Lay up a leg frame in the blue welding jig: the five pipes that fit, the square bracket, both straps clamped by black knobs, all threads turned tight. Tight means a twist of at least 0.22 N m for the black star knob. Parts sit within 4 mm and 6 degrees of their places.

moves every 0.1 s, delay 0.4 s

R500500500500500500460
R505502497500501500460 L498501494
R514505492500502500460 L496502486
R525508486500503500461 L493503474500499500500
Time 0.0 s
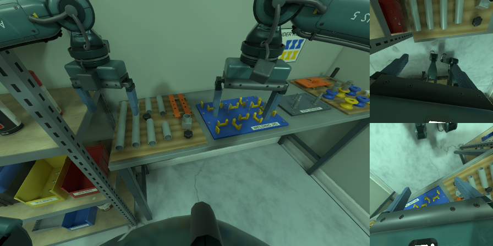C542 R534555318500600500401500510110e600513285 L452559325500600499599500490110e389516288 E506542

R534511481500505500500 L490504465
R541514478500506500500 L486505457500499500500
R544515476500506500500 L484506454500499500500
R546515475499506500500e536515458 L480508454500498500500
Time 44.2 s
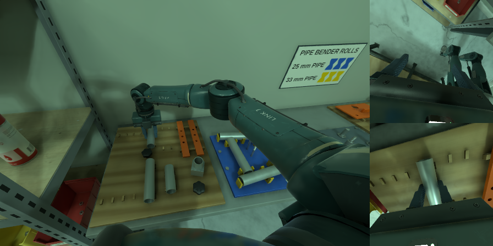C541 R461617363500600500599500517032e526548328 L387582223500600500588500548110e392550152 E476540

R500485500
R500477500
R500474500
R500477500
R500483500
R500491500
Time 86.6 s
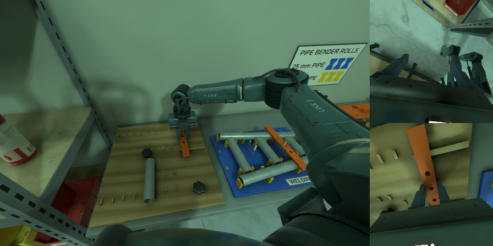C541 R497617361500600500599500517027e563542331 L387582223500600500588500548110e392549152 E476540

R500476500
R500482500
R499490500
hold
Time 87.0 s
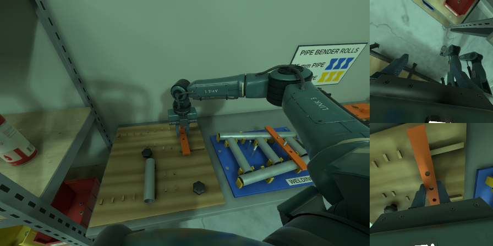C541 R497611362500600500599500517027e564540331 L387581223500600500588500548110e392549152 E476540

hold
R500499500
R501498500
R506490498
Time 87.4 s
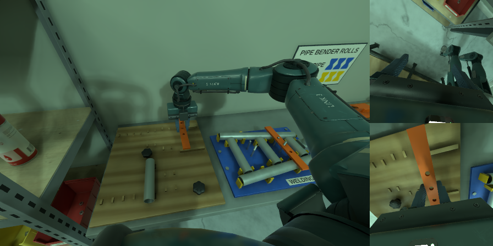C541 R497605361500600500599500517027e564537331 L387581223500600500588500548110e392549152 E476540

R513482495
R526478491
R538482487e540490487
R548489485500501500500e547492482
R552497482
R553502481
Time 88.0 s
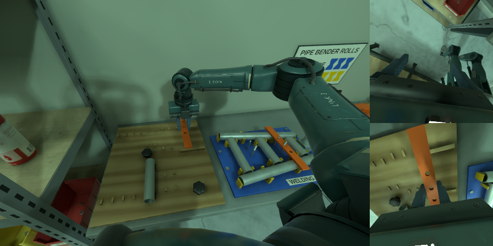C541 R499601361500600500599500517027e567535330 L387582223500600500588500548110e392549152 E476540

R553502482
R554502482
R554502482
R553502482
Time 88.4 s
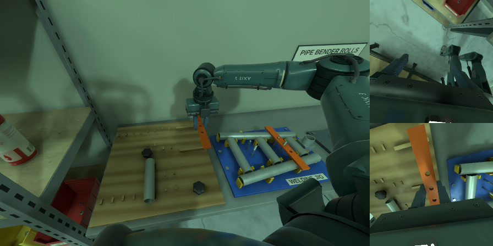C541 R517597355500600501599500516027e586532323 L387581223500600500588500548110e392549152 E476540

R552501482
R550501484500500500500
R545501485
R535501488
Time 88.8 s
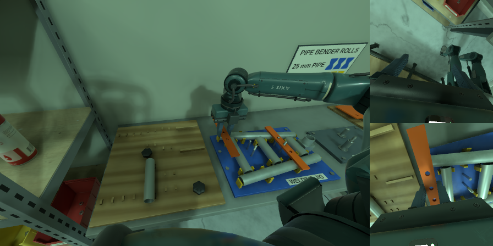C541 R540598347500600501599500516027e605536309 L386581223500600500588500548110e392549152 E476540

R524500492
R512500496
hold
hold
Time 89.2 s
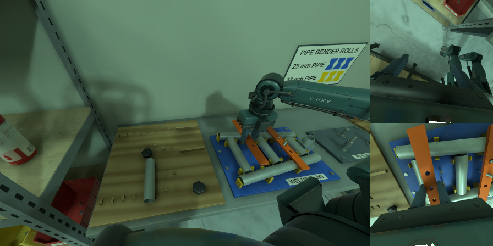C541 R561599340500600501599500516027e618540291 L386581223500600500588500548110e392549152 E476540

hold
hold
R500504500
R500508500
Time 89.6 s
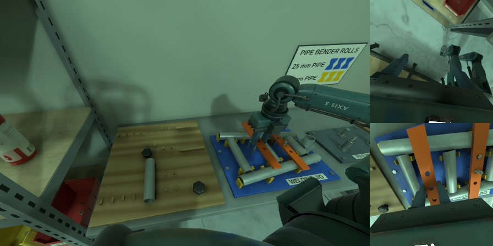C541 R567600338500600501599500516027e621542285 L386581223500600500588500548110e392549152 E476540

R500510500499500500500
R500509500
R499509500
R499511500
R500512500
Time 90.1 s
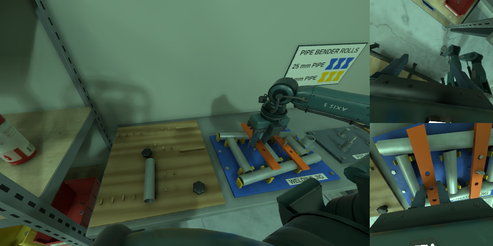C541 R567602338500600500599500516027e621542285 L387581223500600500588500548110e392549152 E476540

R500512500
R500507500
hold
hold
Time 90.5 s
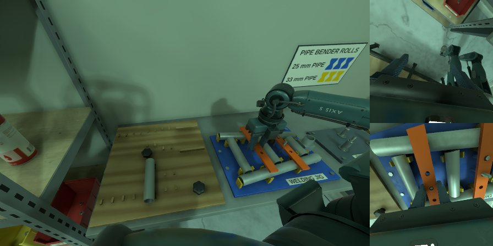C541 R567606338500600500599500516027e621542286 L386581223500600500588500548110e392549152 E476540

R500500499500500500510
hold
hold
hold
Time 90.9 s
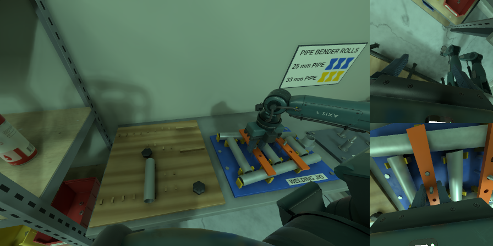C541 R567610338500600500599500516027e621542287 L386581223500600500588500548110e392549152 E476540

R500498500
R499489500
R497479498500499500513
R488471493500495500500
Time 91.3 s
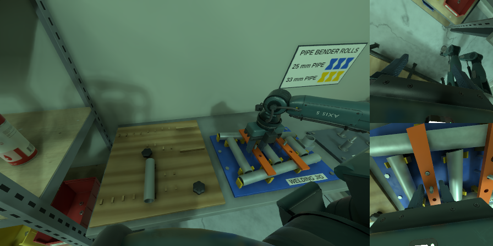C541 R567610338500600500599500517037e621542287 L387581223500600500588500548110e392549152 E476540

R478470487500488500500
R466478480500478500500
R458489474500472500500
R453496471500469500500
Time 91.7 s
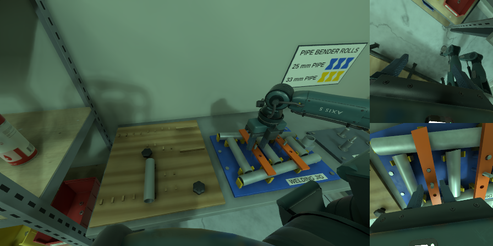C541 R566604338500600500598500518045e621542286 L387581223500600500588500548110e392549152 E476540

R452499470500469500500e480489532 Le500499500
R452500470499470500500
R452500470499470501500
R452502469499470501500
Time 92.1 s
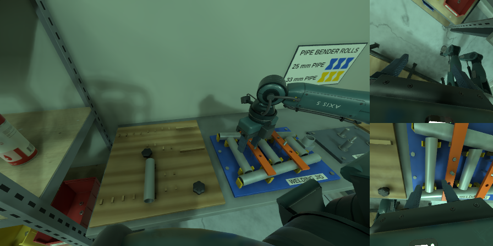C541 R551596329500600500588500548050e618540291 L387581223500600500588500548110e392549152 E476540

R453504471500471501500
R457510474500478500500e451491537
R463516477500486500500
R473517483500493501500
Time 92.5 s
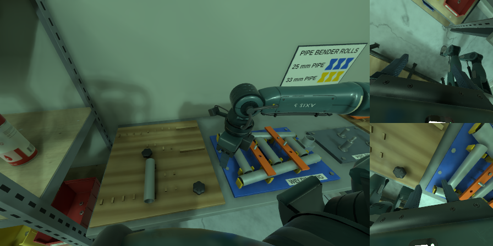C541 R531596316500600500559500581050e608536306 L386582223500600500588500548110e392549152 E476540

R482515489
R491509495
hold
hold
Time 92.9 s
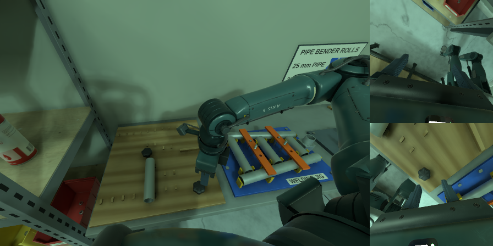C541 R514600305501600501533499594050e588532321 L387581223500600500588500548110e392549152 E476540

hold
hold
R500508500499499500500
R500517500499498499500
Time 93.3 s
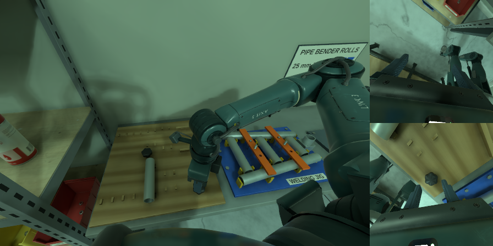C541 R511604303500600500533500594050e582534325 L387581223500600500588500548110e392549152 E476540

R500524500
R499524500500499500500
R500522500
R500518500
